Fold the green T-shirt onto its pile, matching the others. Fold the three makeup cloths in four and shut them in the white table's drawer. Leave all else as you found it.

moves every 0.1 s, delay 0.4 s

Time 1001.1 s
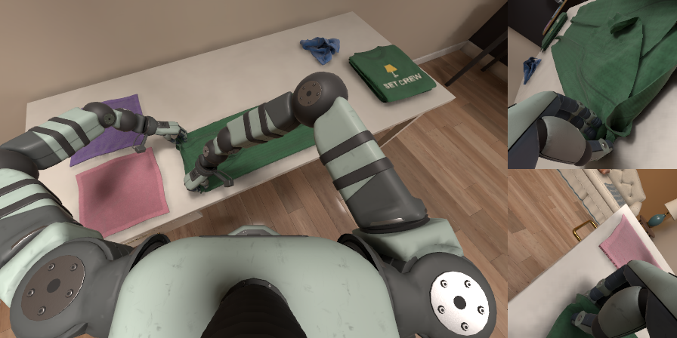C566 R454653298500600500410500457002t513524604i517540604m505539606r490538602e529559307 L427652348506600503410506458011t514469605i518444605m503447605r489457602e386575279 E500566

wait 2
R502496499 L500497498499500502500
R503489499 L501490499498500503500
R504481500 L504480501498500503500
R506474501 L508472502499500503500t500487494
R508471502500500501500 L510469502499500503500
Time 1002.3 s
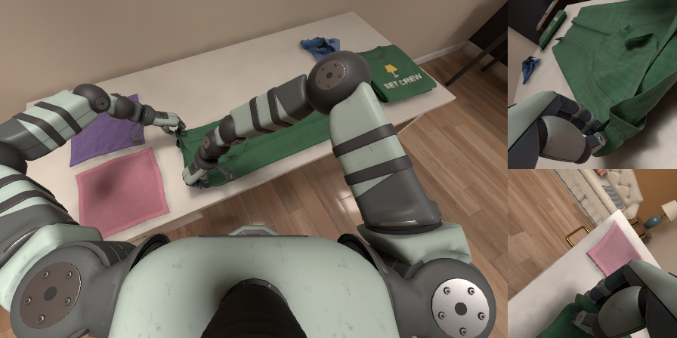C566 R457639299499600500409499458002t512525604i517540605m505539606r490538602e535548307 L430638349499600500409499458000t515462602i517449604m504451605r490453602e387568280 E500566

R516475506499500503500 L516474505499500503500
R516476506499500504500 L517475506498500504500
R517476507498500504500e527494499 L518476507498500504500
R519477507498500504500 L518477507498500504500
R520479508498500504500 L520478509499500504500
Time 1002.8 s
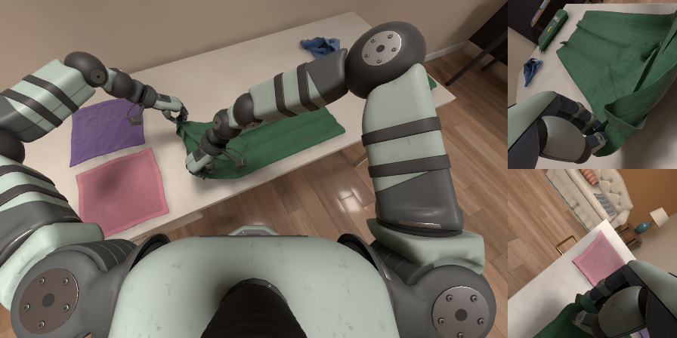C566 R464625302494600497410493458002t512525604i517540605m505539606r490538602e547539306 L437624352494600497410493458000t515462602i517449604m504451605r490453602e391561285 E500566

R521480509498499503500 L521479509499500504500
R522481510498499503500 L522481510498500504500
R521484510498500504500 L521483510498500504500
R518488510 L518487509499500503500
R514492507499500502500 L514492506499500502500
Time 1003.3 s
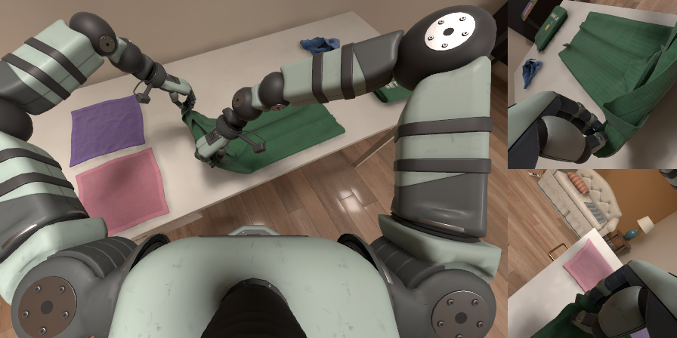C566 R474613307486599493411485458002t513525604i517540605m505539606r490538602e561535304 L446612357486599494410485458000t515462602i517449604m504451605r490453602e401553293 E500566

R507495503 L507495503
hold
hold
hold
hold
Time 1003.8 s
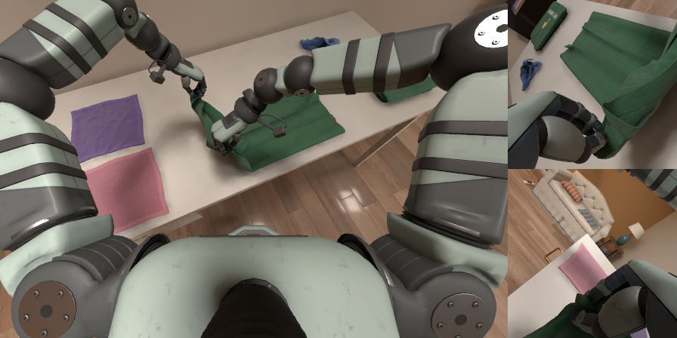C566 R481607312481598491412479458002t513525604i517540605m505539606r490538602e569534302 L454606362482598491411480458000t515462602i517449604m504451605r490453602e412547299 E500566

hold
hold
hold
hold
hold
hold
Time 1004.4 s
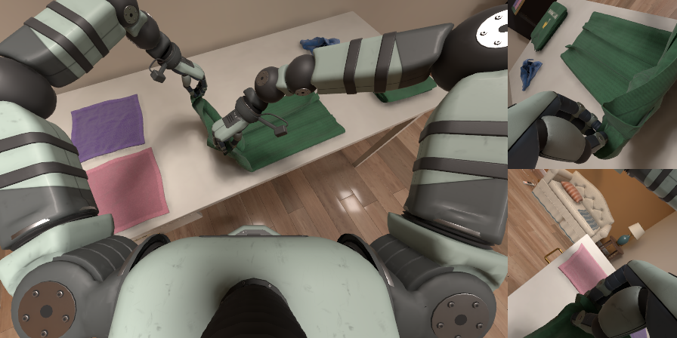C566 R481607312482598491411479458002t513525604i517540605m505539606r490538602e570534302 L454606362482598491411480458000t515462602i517449604m504451605r490453602e412547299 E500566

B502496500
B506488500
B511478500
B515468500
B520458500
B523452501
B526447501
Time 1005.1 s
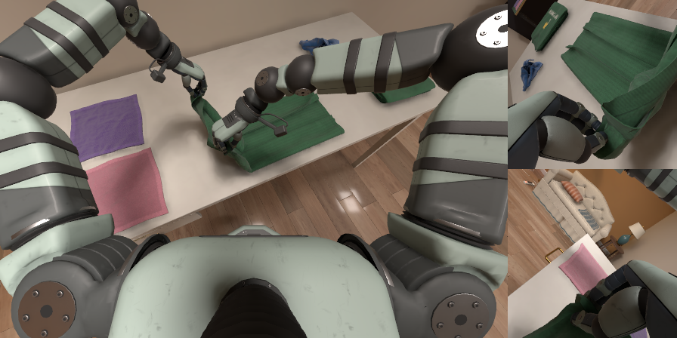C566 R482607312482598491411480458002t513525604i517540605m505539606r490538602e573535304 L455606362482598491411480458000t515462602i517449604m504451605r490453602e416547301 E500566

B527443500
B528442500
B528443501
B526446501
B524450500
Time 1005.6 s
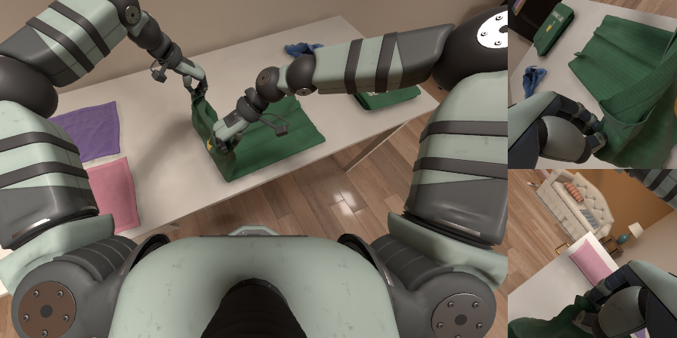C566 R482607312482598491411479458002t513525604i517540605m505539606r490538602e573535304 L454606362482598491411480458000t515462602i517449604m504451605r490453602e416547301 E500566

B522455500
B518463500
B513472500
B508482500
B504493500
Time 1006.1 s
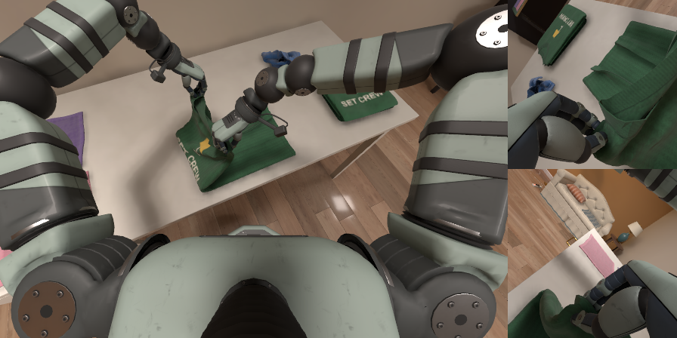C566 R481607311481598491411479458002t513525604i517540605m505539606r490538602e571534303 L454606361482598491411479458000t515462602i517449604m504451605r490453602e414547300 E500566

hold
L497500498
hold
R503500500
hold
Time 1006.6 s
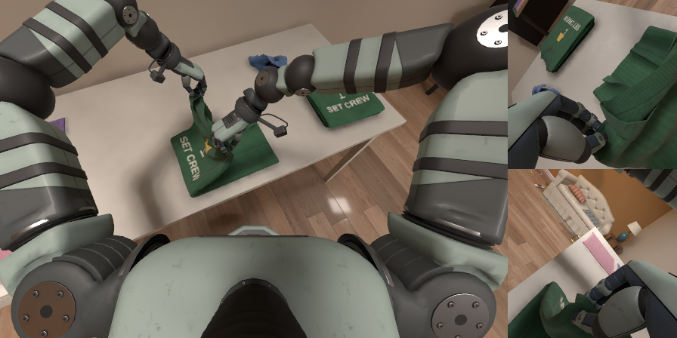C566 R481607311481598491412479458002t513525604i517540605m505539606r490538602e568534301 L453606361481598491411479458000t515462602i517449604m504451605r490453602e410547299 E500566

hold
hold
hold
hold
hold
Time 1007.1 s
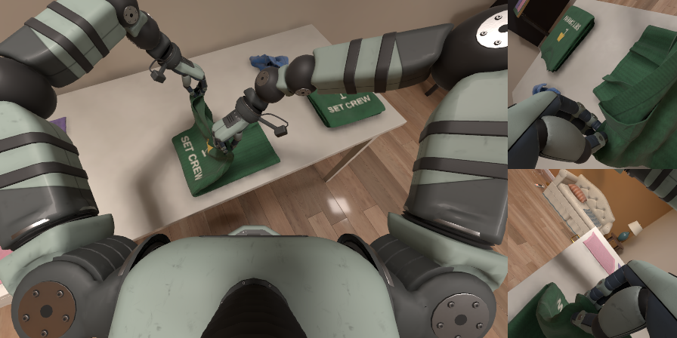C566 R481607312482598491411479458002t513525604i517540605m505539606r490538602e569534302 L454606362482598491411480458000t515462602i517449604m504451605r490453602e412547299 E500566

hold
R505503500500500501500 L506503501500500501500
R509507502499500502500 L510507502499500502500
R513512504499500503500 L515511504499500503500
R516515505499501504500 L519515507499500504500
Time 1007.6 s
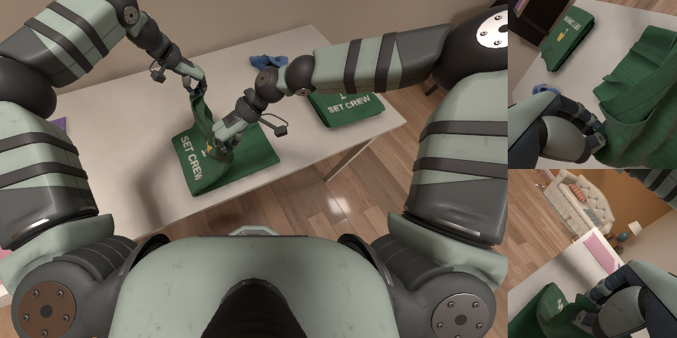C566 R481607312482598491411479458002t513525604i517540605m505539606r490538602e570534302 L454606362482598491411480458000t515462602i517449604m504451605r490453602e412547299 E500566

R516517505499501504500 L520517507499500504500
R516518504498500503500 L519518506499500504500
R514518504498500504500 L518518506499501504500
R513519505499500504500 L517519506498501504500
R513520505499500504500 L517519506498500504500
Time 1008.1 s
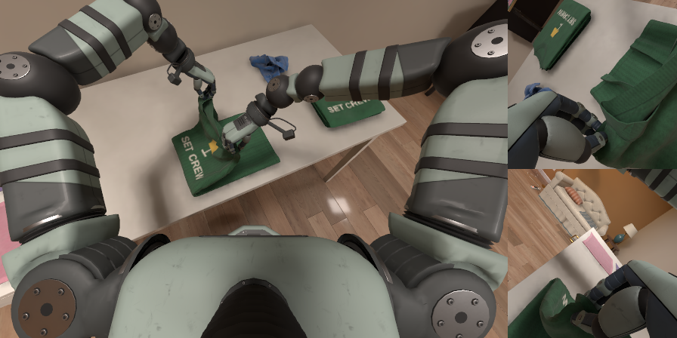C566 R488614314476596489412474460002t513525604i517540605m505539606r490538602e575540303 L462613365476597489413474459000t515462602i517449604m504451605r490453602e422549304 E500566

R513521504498500504500 L516521506498500504500
R512521504498500504500 L514521505499500504500
R511521504498500504500 L514522504499500504500
R510521504499500504500 L513522504498500504500
R509522503499500504500 L512523504498499504500
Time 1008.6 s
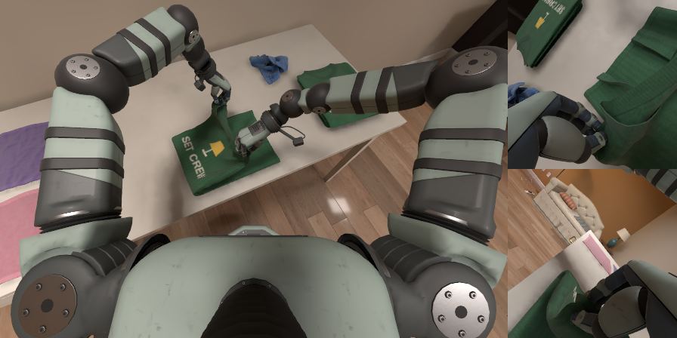C566 R494625317469594486415466460002t513525604i517540605m505539606r490538602e580549304 L471624369469594485415466461000t515462602i517449604m504451605r490453602e439554310 E500566

R509524503498500504500 L511523503499499504500
R508523503498500503500 L509521503499500503500
R505519502499501503500 L507518501499500503500
R503513501 L504513499500500503500
R501506500500500501500 L500507498m500505498
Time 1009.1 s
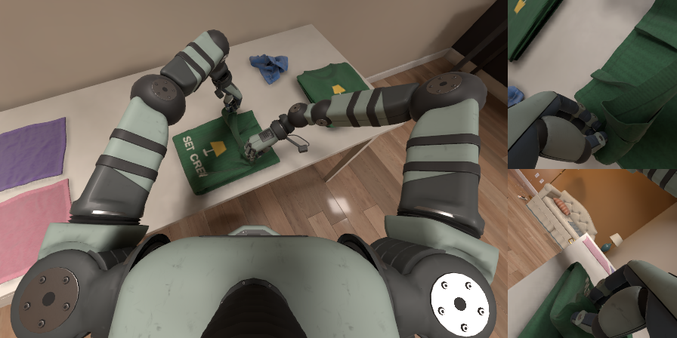C566 R500638319462591482418458462002t513525604i517540605m505539606r490538602e581560306 L477637372462591482418458461000t515462602i517449604m504451605r490453602e459566310 E500566

R499501498 L498502497500500500500
hold
L498499497
hold
hold
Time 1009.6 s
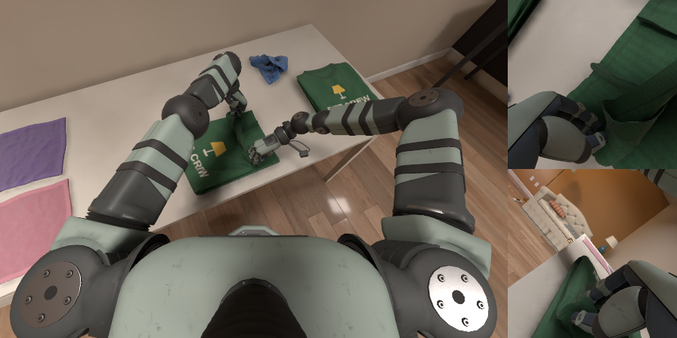C566 R501644320459589481419455462001t513525604i517540605m505539606r490538602e581566306 L480643374459589481419455462000t515462602i517449604m504451605r490453602e465573309 E500566

R499499499 L499499497
R498499499
hold
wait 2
L501499498501500498500
R500500499499500500500 L504499499502500496500
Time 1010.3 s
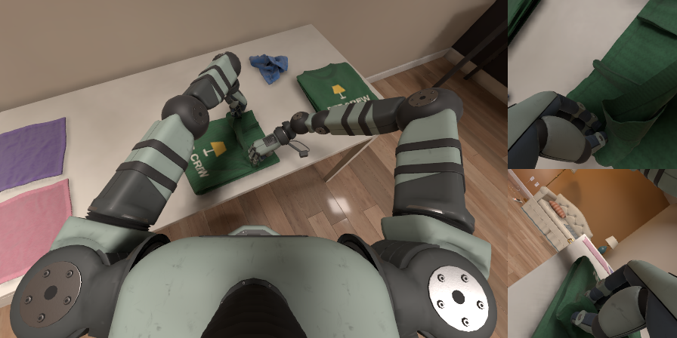C566 R501644320459589481419455462001t513525604i517540605m505539606r490538602e581566306 L480643374459589481419455462000t515462602i517449604m504451605r490453602e465573309 E500566

R501500499499500501500 L506499499503500493500e489494503
R501500499 L508500500504500492500e485492504
R501501499 L509499501504500491500e484495503
R502501499 L508500500504500491500e484499503
R503502499500500501500 L508502500504500491500
R502502499 L508504500504500491500
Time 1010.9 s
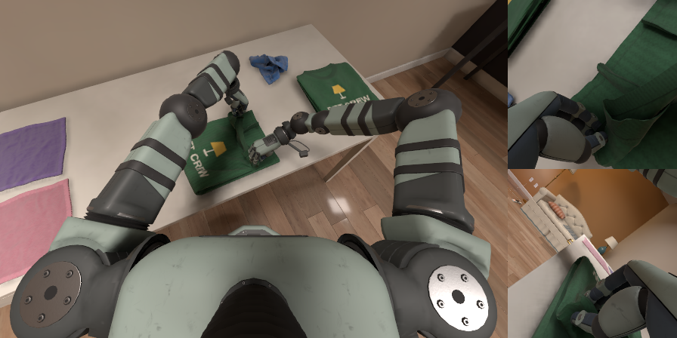C566 R502644320458589481420454463001t513525604i517540605m505539606r490538602e581567306 L482643375465592484416462461000t515462602i517449604m504451605r490453602e461571310 E500566

R502503499 L505505500504500493500
R501502499 L503503499503500495500
R500501499 L501502498501500497500
R500500499
hold
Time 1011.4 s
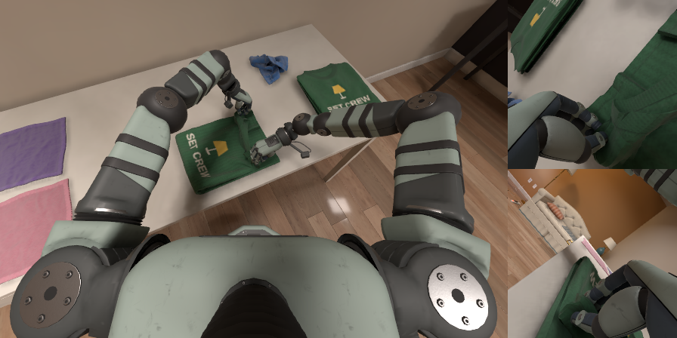C566 R503645320457588481420453463001t513525604i517540605m505539606r490538602e582568306 L488645377481598491411479459000t515462602i517449604m504451605r490453602e451570311 E500566

hold
hold
hold
L499499497
L498499496
hold
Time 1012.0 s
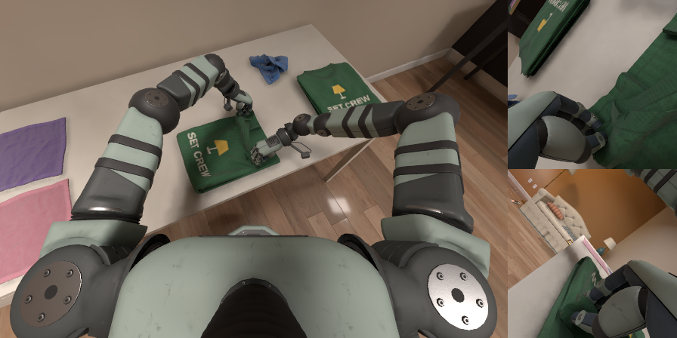C566 R503646320457588481420453463002t513525604i517540605m505539606r490538602e582569306 L489646377484598493411483458000t515462602i517449604m504451605r490453602e450571311 E500566

hold
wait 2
R500499499500500499500t502520493i500489495m499493496r500501500 L500499498501500499500t500488495i500507498m500504498r500499500
R500499499501500498500t501508498i501503501m499507500r498512503 Lt499502500i500498501m500494500r499490502
R500498499501500497500t500487501i502525503m499530502r498527503 Lt498524503i500483502m500482501r499478502
R501498499501500497500t501476500i502532501m500537499r499533501 L500499498500500499500t498536502i500475501m500477501r500476501
